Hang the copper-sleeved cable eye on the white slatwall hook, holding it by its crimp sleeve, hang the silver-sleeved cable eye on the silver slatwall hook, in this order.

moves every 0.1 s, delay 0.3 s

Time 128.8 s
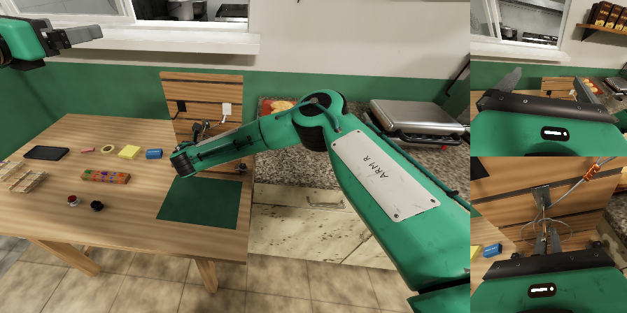C544 R471621402510541591599500489009e545552336 L422518363528508596596503471110e344562263

hold
R501499497
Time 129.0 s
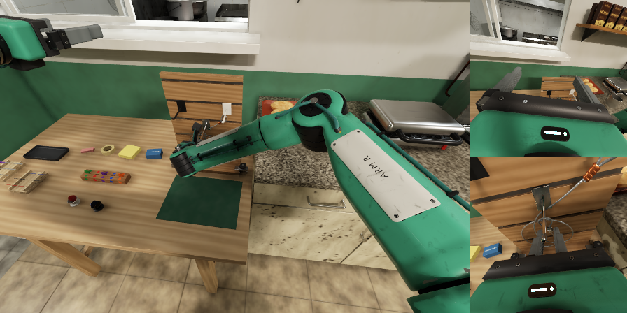C544 R471621402510541591599500489032e545552336 L422518363528508596596503471110e344562263

R500499491
R499499483500500500509
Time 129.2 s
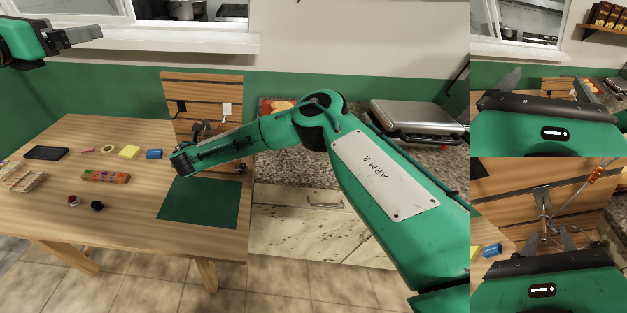C544 R471621402510541591599500489045e545552336 L422518363528508596596503471110e344562263

R498500473e497496499
R497499464500500501513
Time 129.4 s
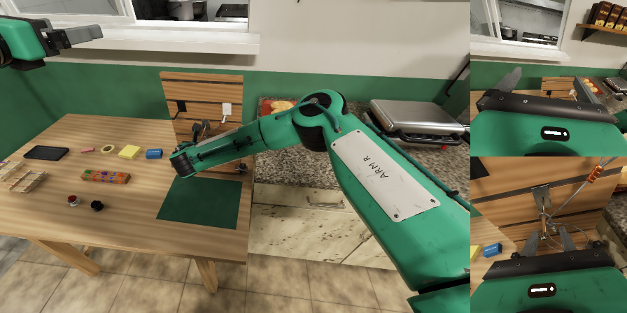C544 R471621401510541591599500489045e545552336 L422518363528508596596503471110e344562263

R496494459
R496487459
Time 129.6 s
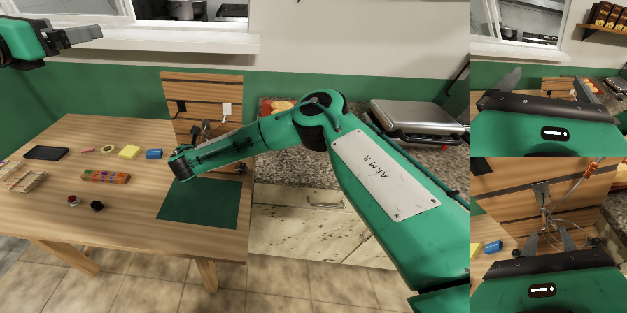C544 R470621397510541591599500489054e545552336 L422518363528508596596503471110e344562263

R497474461498500500500
R497462464497500500500
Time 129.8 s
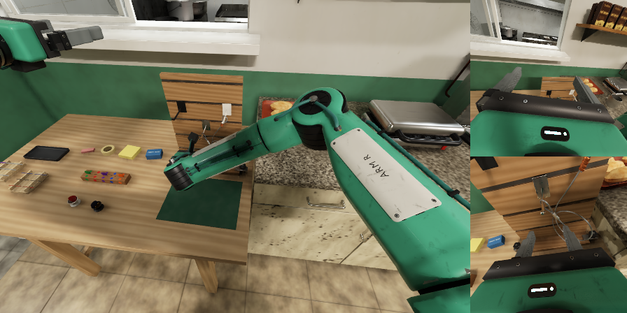C544 R469621389509541591599500489059e544551336 L422518363528508596596503471110e344562263

R498458468497501500500e500473497
R498462473498501500500e498475496
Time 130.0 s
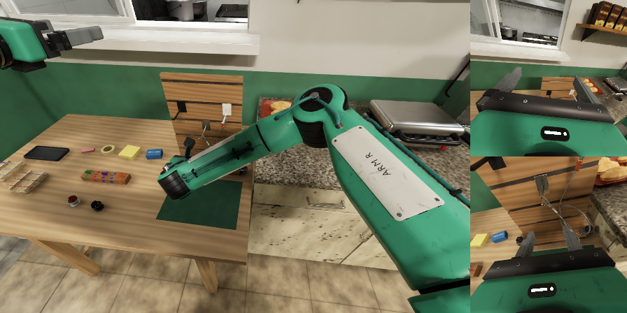C544 R468618380509541591599500490059e544549335 L422518363528508596596503471110e344562263

R498471480
R500483488499500500500
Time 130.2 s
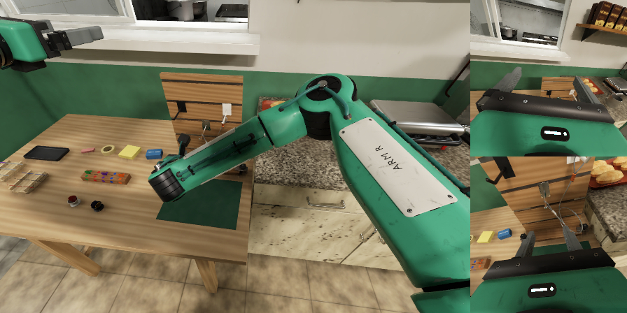C544 R467609372509543590599500490059e545544335 L422518363528508596596503471110e344562263

R501491495
hold
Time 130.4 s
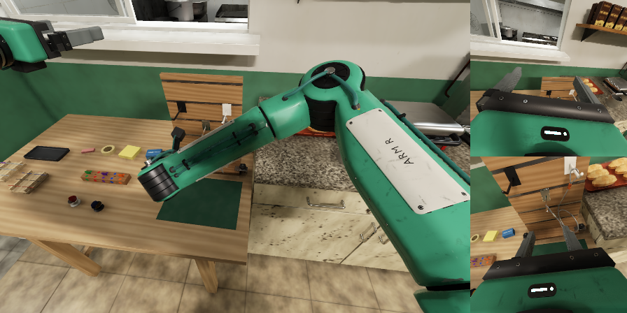C544 R467601367509544589599500489059e544538335 L422518363528508596596503471110e344562263

hold
hold
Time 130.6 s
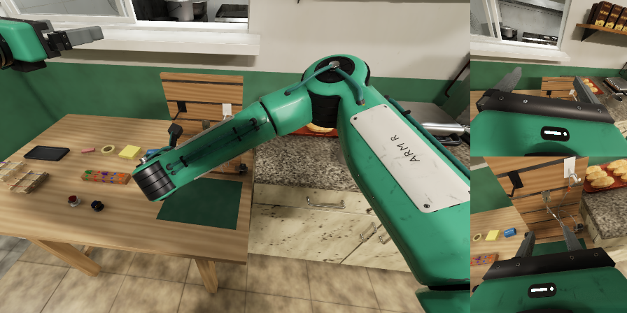C544 R467598365509545589599500489059e545536334 L422518363528508596596503471110e344562263

hold
hold
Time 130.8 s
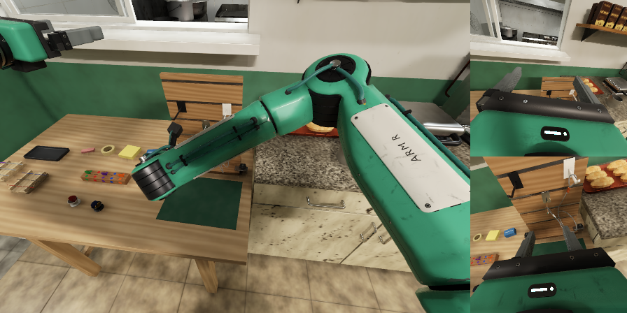C544 R467598365509545589599500489059e545536334 L422518363528508596596503471110e344562263

hold
hold
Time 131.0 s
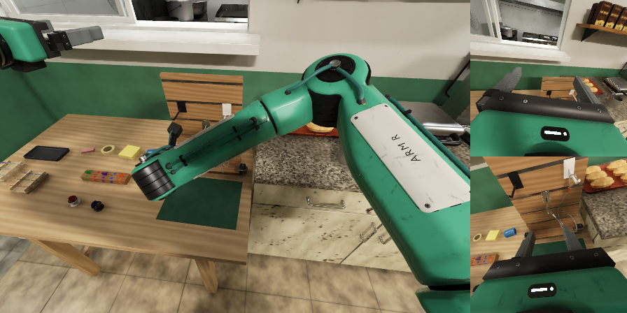C544 R467598365510545589599500489059e545536334 L422518363528508596596503471110e344562263

hold
hold
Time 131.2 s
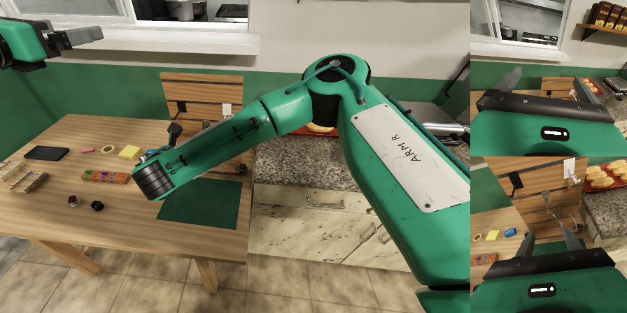C544 R467598365510545589599500489059e545536334 L422518363528508596596503471110e344562263

hold
hold
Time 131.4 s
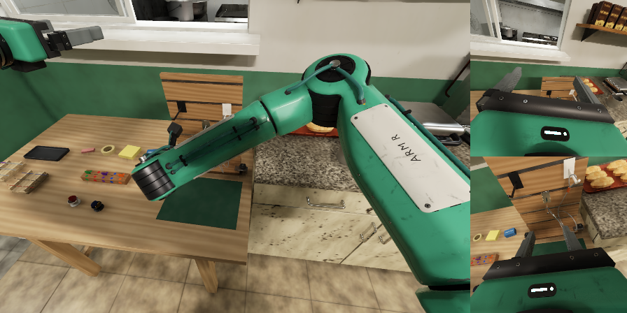C544 R467598365510545589599500489059e545536334 L422518363528508596596503471110e344562263

done
